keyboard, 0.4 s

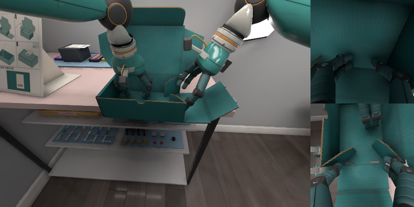R 88 197 302, -43 90 5, 9 -2 100, 98, tips 0 -57 146, 12 57 147, -12 58 147. L -68 225 351, 5 97 25, -100 4 7, 42, tips 0 30 146, 12 -29 146, -12 -29 147. Base. Head 0 38. Camera 1047, 0 61 79, 100 0 0

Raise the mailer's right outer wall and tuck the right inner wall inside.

R> a30 f2 w3 z18 thumb 0 -4 -1 index 0 4 0 L> z14
